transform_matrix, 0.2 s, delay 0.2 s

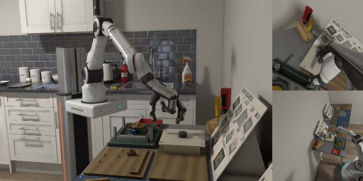R 716 -107 121, -2 0 -100, 86 51 -1, 88, tips 22 12 177, 34 121 178, 9 121 178, -14 57 94, -30 56 84. Base. Camera 1460 -1108 471, -67 72 -17, 74 68 -2
matrix: -0.512 0.859 -0.016 0.716 0.859 0.512 -0.002 -0.107 0.006 -0.015 -1.000 0.121; gripper: 0.088; thumb: 0.022 0.012 0.177; index: 0.034 0.121 0.178; middle: 0.009 0.121 0.178; ring: -0.014 0.057 0.094; little: -0.030 0.056 0.084
base: 0.000 0.000 0.000

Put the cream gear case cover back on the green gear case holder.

matrix: -0.510 0.860 0.003 0.798 0.860 0.510 -0.003 -0.105 -0.004 0.001 -1.000 0.118; middle: 0.009 0.122 0.178; little: -0.031 0.056 0.084
